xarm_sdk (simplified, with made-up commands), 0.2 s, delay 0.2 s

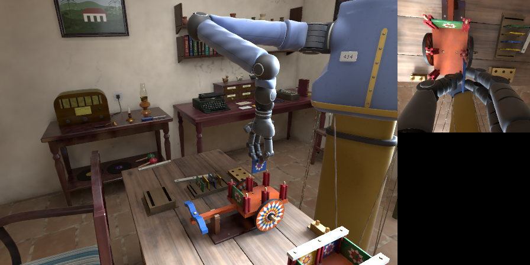R 582 -211 241, -1 -4 -100, -37 -93 4, 0, tips 0 -12 176, 15 11 178, -15 11 178. Base. Camera 1353 223 676, -66 -67 -34, -70 71 -4
arm.set_servo_cartesian([581.8, -210.8, 241.5, 177.7, -0.1, -21.6])
arm.set_gripper_position(2)
arm.move_thumb(0.0, -11.9, 176.1)
arm.move_index(15.2, 10.8, 178.0)
arm.move_middle(-15.2, 11.1, 178.0)
base.move(0.0, 0.0, 0.0)

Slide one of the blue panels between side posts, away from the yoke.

arm.set_servo_cartesian([583.1, -210.7, 225.0, 177.1, 0.3, -21.1])
arm.set_gripper_position(0)
arm.move_thumb(0.0, -1.0, 171.0)
arm.move_index(15.2, 2.8, 174.8)
arm.move_middle(-15.2, 2.2, 174.5)
